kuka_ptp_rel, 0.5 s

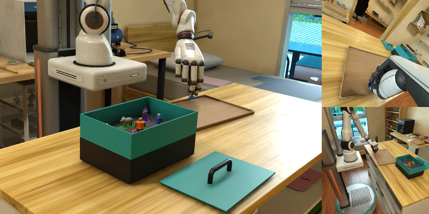R joints -48 11 138 136 -56 -31, 421 191 906, 3 -3 -100, 78 -62 4, 1, tips 22 54 176, 34 76 178, 9 77 178, -14 57 89, -30 57 80. Torso joints 559. Base. Camera 1324 -1031 1314, -62 72 -31, 74 67 6

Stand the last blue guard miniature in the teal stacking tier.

PTP_REL {A1 6.20, A2 -9.21, A3 1.25, A4 -1.67, A5 -2.12, A6 -8.85}
GRIP(0.0)
SET_ring({ring_x -0.8, ring_y 1.4, ring_z -5.7})
SET_little({little_x -1.3, little_y 1.2, little_z -4.0})
